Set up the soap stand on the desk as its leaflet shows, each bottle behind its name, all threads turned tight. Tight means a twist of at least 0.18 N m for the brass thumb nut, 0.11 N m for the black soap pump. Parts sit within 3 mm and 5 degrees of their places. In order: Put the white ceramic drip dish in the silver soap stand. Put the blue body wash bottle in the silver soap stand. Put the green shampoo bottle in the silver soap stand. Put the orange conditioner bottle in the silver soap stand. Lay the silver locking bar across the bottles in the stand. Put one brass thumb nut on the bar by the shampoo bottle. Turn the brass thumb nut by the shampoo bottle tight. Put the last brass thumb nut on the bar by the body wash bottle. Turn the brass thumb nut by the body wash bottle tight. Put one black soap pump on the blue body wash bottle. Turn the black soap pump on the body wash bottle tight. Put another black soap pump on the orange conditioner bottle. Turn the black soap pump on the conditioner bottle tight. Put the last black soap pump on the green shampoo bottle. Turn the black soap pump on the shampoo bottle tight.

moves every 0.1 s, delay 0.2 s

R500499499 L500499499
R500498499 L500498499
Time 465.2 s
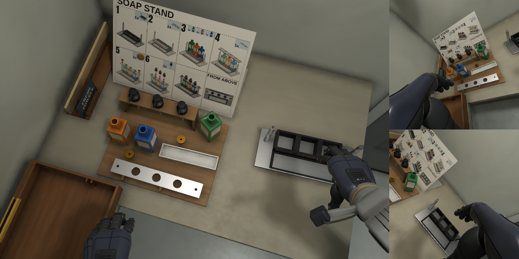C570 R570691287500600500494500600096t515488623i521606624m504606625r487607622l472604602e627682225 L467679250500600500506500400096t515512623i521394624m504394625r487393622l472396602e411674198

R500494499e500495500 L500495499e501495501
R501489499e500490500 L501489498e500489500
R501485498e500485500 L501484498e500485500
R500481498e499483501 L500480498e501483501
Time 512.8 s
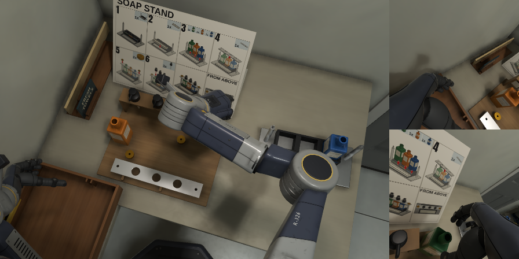C570 R510728343500600500579500561059t515510624i524584625m507584625r490540566l479539560e555674284 L406720299559575530576461447096t515512623i521394624m504394625r487393622l472396602e431720219

R501523499e499507497
R500522499
R500516499501500501500
R500510499t500504500i500496500m500496500
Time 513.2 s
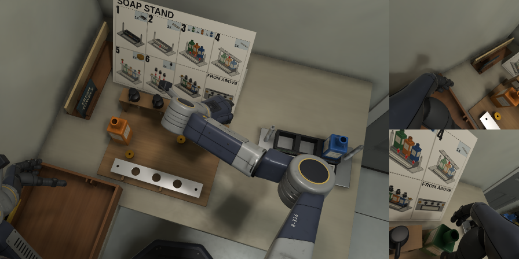C570 R510737343500600500579500561059t515510624i524584625m507584625r490540566l479539560e554678283 L406720299559575530576461447096t515512623i521394624m504394625r487393622l472396602e431720219

R500505499t500512500i500489500m500489500
R500501499t500505500i500498500m500498500
Ri500498500m500498500
Rt500503499i500497499m500498499
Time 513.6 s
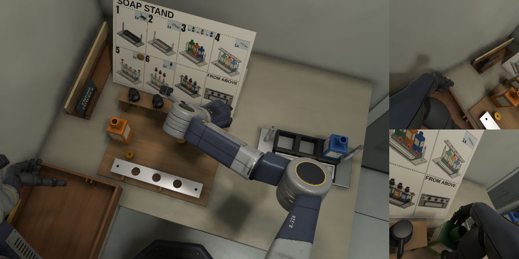C570 R510741343500600500579500562046t515516625i524577625m507577625r490540566l479539560e553680282 L406719299559575530576461447096t515512623i521394624m504394625r487393622l472396602e431720219

Rt501512498i499492499m499492499r500500498l500501498
Rt501519497i499490499m499490498r500500497l501500497
Rt501520497i499490499r500500497l501500497
Rt501521496i499489498m500490497r500500497l501500497
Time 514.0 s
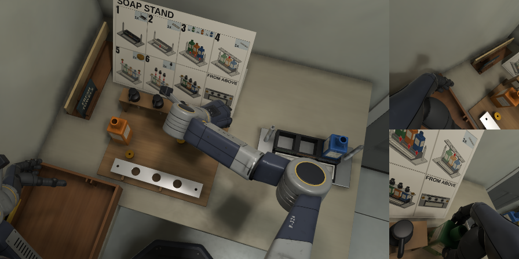C570 R510741343500600500579500562044t515517624i523575625m506575625r490540564l479539558e553680282 L406720299559575530576461447096t515512623i521394624m504394625r487393622l472396602e431720219

R500498499r500500497
R500493499r500500497l500500498
R501484499m500490498r500500497l500500498
R503471497500499500500
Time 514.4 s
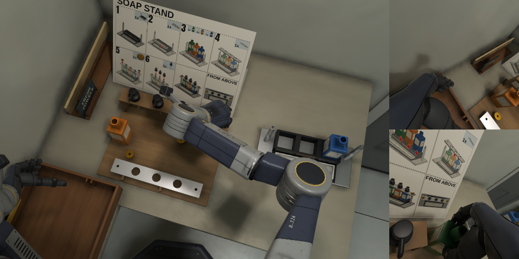C570 R510740343500600500579500562043t515517624i523575625m506575625r490540561l479539555e554679282 L406720299559575530576461447096t515512623i521394624m504394625r487393622l472396602e431720219

R507461494500497500500r500501497l500501498e514483502
R518461487500493500500e528482494
R529467479500489500500e540487482
R538480474500486500500r499501499l500501499e548492470
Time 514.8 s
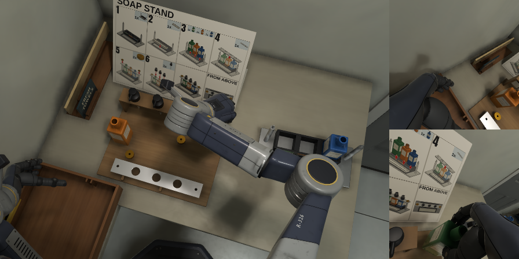C570 R514726340500600500575500566043t515517624i523575625m506575625r490541557l479540552e561673281 L406720299559575530576461447096t515512623i521394624m504394625r487393622l472396602e431720219

R543492471500484500500e550495459
R545499469499484500500e549495450
R544500469499484500500r500501499l500501499e545494443
R543501470500483500500e540491437
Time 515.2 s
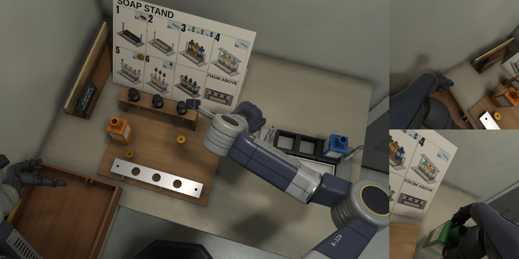C570 R532721328500600500558500581043t515517624i523575625m506575625r490542557l478541551e583670264 L406719299559575530576461447096t515512623i521394624m504394625r487393622l472396602e431720219

R543501471500483500500e533487433
R546501475500483500500e525483432
R546500484500484500500e516480443
R538500508500489500500e508483475
